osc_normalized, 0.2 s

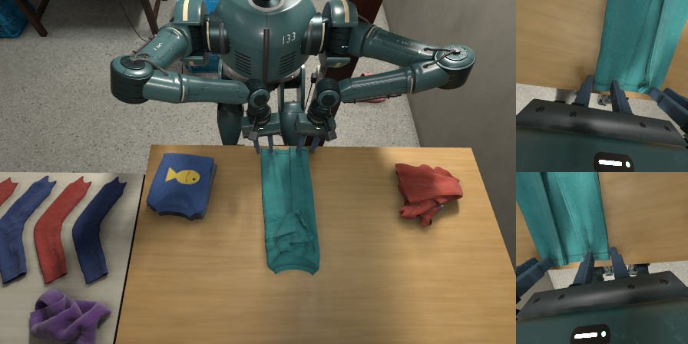R 325 1 32, 25 14 -96, 6 -99 -13, 30. L 324 132 32, 26 -14 -96, -1 -99 15, 32. Base. Camera 804 -35 859, -43 2 -90, 1 100 2

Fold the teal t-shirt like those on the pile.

[-0.006, 0.001, -0.038, 0.000, 0.000, 0.007, 0.45, -0.006, -0.003, -0.034, 0.000, 0.000, 0.000, 0.43, 0.000, 0.000, 0.000]
